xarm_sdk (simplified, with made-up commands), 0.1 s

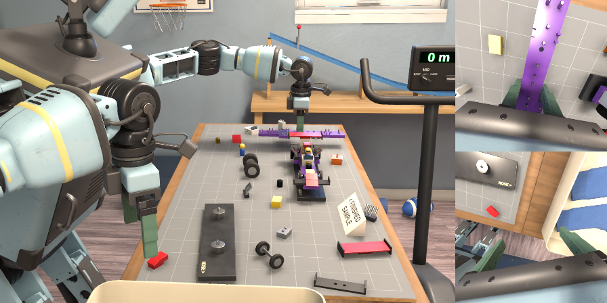R 345 -317 156, 0 0 -100, 61 -79 0, 110. L 531 574 58, 0 0 -100, 10 -99 0, 39. Base. Camera 632 -934 528, -21 92 -34, 98 22 -1
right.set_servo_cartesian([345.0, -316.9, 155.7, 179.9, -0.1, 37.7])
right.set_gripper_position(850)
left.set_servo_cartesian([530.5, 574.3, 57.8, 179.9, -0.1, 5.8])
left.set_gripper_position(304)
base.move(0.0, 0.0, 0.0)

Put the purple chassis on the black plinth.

right.set_servo_cartesian([344.7, -317.3, 155.6, 179.9, -0.1, 37.7])
left.set_servo_cartesian([522.2, 532.7, 95.6, 179.8, 0.1, 0.4])
left.set_gripper_position(0)
base.move(-0.1, 0.0, 0.0)
